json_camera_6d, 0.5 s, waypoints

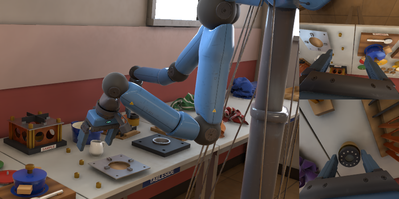R -84 79 2090, -7 97 23, -76 9 -64, 67. L -171 136 1237, -33 79 52, -77 10 -63, 92. Base. Camera 613, 7 -97 -23
{"right": {"position": [-0.084, 0.079, 2.090], "rotation": [0.642, 0.221, -0.735, -0.764, 0.093, -0.639], "gripper": 0.067}, "left": {"position": [-0.171, 0.136, 1.237], "rotation": [0.550, 0.608, -0.573, -0.767, 0.096, -0.635], "gripper": 0.092}, "base": [0.000, 0.000, 0.000]}

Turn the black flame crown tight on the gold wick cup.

{"right": {"position": [-0.084, 0.080, 2.090], "rotation": [0.973, 0.016, 0.230, 0.219, 0.245, -0.944], "gripper": 0.067}, "left": {"position": [-0.171, 0.136, 1.237], "rotation": [0.550, 0.608, -0.572, -0.767, 0.096, -0.635], "gripper": 0.092}, "base": [0.000, 0.000, 0.000]}
